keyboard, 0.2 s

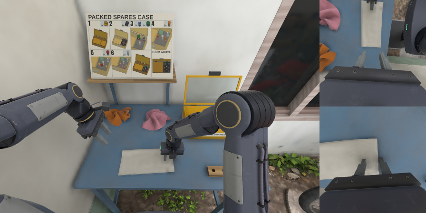R 54 683 357, -5 100 0, 100 5 3, 40. L -221 464 335, 30 95 0, 0 0 -100, 40. Base. Head 0 41. Camera 697, 0 66 75, 100 0 0

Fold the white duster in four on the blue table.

R> f3 w1
